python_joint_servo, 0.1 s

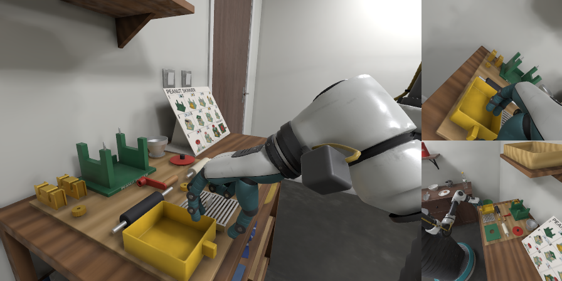R joints 0 9 106 -37 -87 67, 393 -400 98, 7 -20 -98, 34 -92 21, 44, tips 15 18 124, 23 76 125, 7 77 125, -10 40 66, -22 39 60. Torso joints 448. Base. Camera 576 -223 303, -66 -69 -29, -73 68 2
arm.servo_j([0.000, 0.159, 1.844, -0.642, -1.525, 1.166])
arm.gripper.move(0.044)
arm.move_thumb(0.015, 0.018, 0.124)
arm.move_index(0.023, 0.076, 0.125)
arm.move_middle(0.007, 0.077, 0.125)
arm.move_ring(-0.010, 0.040, 0.066)
arm.move_little(-0.022, 0.039, 0.060)
torso.move(0.448)
base.move(0.000, 0.000, 0.000)

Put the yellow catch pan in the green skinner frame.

arm.servo_j([-0.013, 0.167, 1.785, -0.638, -1.471, 1.211])
arm.move_thumb(0.015, 0.017, 0.124)
arm.move_little(-0.021, 0.039, 0.060)
